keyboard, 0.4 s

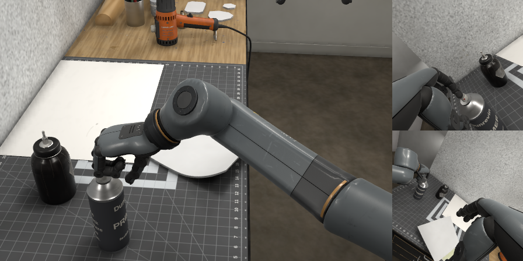R 215 290 799, 0 100 0, -100 0 9, 96, tips 17 -13 122, 29 106 124, 6 107 125, -18 107 121. L -137 528 580, -22 97 5, 97 23 -7, 19, tips 17 -23 124, 26 -73 125, 6 -44 75, -13 -40 67. Camera 1587, 0 60 80, 100 0 0

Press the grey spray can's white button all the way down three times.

L> a1 r25 w1 x2 index 0 2 0
